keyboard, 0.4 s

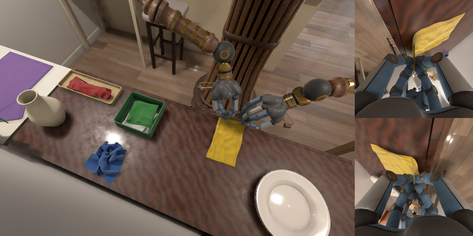R 244 679 374, 21 83 -52, 89 7 46, 5, tips 0 -14 176, 12 1 175, -1 11 174, -10 0 174. L 316 677 350, -72 69 -9, 20 9 -98, 9, tips 0 15 176, 12 0 176, -1 -14 176, -9 0 174. Base. Camera 745, 2 88 47, 100 -2 0

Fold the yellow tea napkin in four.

R> a8 r16 s19 i10 l3 x5 L> a7 r17 s21 i10 q1 l5 x9 middle 0 1 0
